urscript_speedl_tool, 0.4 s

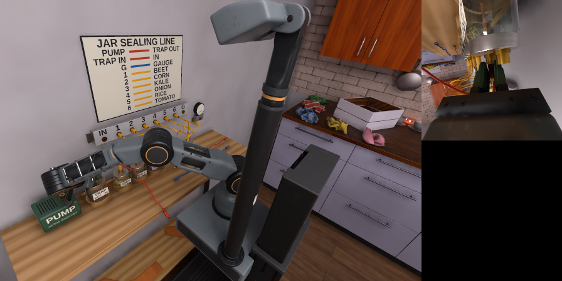R -410 613 648, 15 56 82, -98 0 19, 13. Base. Camera 757, 5 53 85, 99 -10 0

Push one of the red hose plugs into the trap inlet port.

speedl(in_tool([-0.024, 0.005, -0.018, -0.02, -0.07, 0.03]), a=5)
rq_move(254)
set_base([0.000, 0.000, 0.000])
